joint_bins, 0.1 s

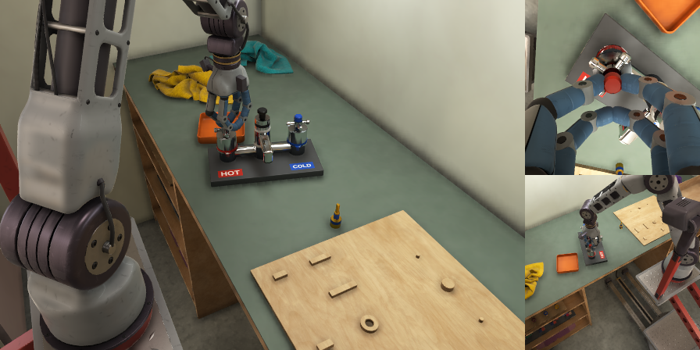R joints -41 24 111 0 45 22, 665 334 132, -1 0 -100, 94 34 -1, 10, tips 19 -13 144, 18 14 145, -18 4 141, -18 -4 141. Torso joints 393. Base. Camera 348 -484 690, 34 69 -64, 90 -44 -1

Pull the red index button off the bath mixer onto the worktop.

128 127 127 128 130 128 0 128 128 128 128 128 128 128 128 128 128 128 128 128 128 128 128
